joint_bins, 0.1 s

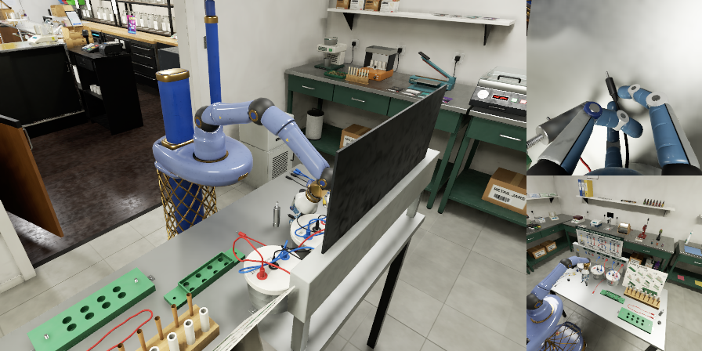R joints 3 64 5 62 -6 83 -2, 542 -12 16, -48 -3 -88, 88 7 -48, 24, tips 0 28 102, 15 6 145, -15 6 145. Torso joints 580. Base. Camera 1103 -832 794, -56 65 -51, 75 66 2

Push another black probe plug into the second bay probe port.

128 128 128 127 128 128 128 51 128 128 128 127 129 128 128 130 129 128 128 128 128
